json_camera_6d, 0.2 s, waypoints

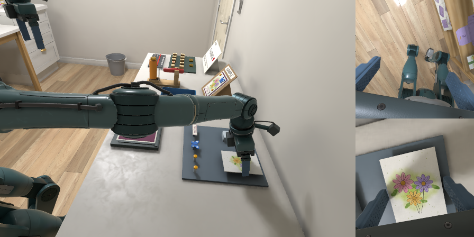R 208 134 652, 18 80 57, -5 58 -81, 92. L -510 -274 707, -7 80 60, 76 43 -49, 110. Base. Camera 524, 7 -80 -60
{"right": {"position": [0.208, 0.134, 0.652], "rotation": [0.982, -0.116, -0.146, -0.052, 0.583, -0.811], "gripper": 0.092}, "left": {"position": [-0.510, -0.274, 0.707], "rotation": [0.648, -0.417, 0.637, 0.758, 0.435, -0.486], "gripper": 0.110}, "base": [0.000, 0.000, 0.000]}

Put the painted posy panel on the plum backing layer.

{"right": {"position": [0.208, 0.134, 0.652], "rotation": [0.982, -0.116, -0.146, -0.052, 0.582, -0.811], "gripper": 0.089}, "left": {"position": [-0.509, -0.274, 0.707], "rotation": [0.648, -0.417, 0.637, 0.758, 0.435, -0.486], "gripper": 0.110}, "base": [0.000, 0.000, 0.000]}
